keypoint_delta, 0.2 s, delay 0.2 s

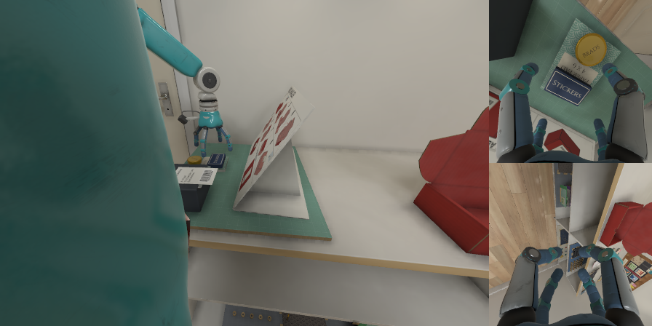R 423 137 -170, 35 80 48, 68 -57 46, 38, tips 0 -26 123, 26 0 123, 0 26 123, -26 0 123. L -115 242 544, -1 100 0, -96 -1 28, 119, tips 0 66 123, 66 0 124, 0 -67 124, -67 0 123. Base. Head 60 30. Camera 1133, 0 50 87, 100 0 0

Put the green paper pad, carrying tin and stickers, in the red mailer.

R500500500497503498503497502t500500500i500500500m500501500r499500500 L490501500503500528496500474t500506500i505500500m500495500r495500500 B500500500 E500500
